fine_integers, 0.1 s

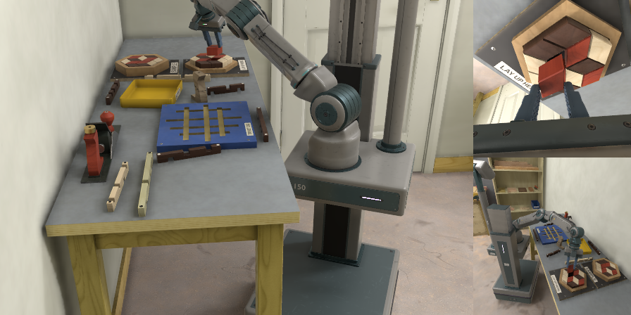R -389 -551 110, -42 4 -91, -8 -100 0, 34. Base. Camera 1485 252 648, -83 -32 -45, -35 94 -2
-38902,-55077,10958,-30454,1187,6767,3362,0,0,0

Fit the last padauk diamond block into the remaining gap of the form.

-39919,-55900,9934,-30514,1360,6867,3062,-17,-1,-2
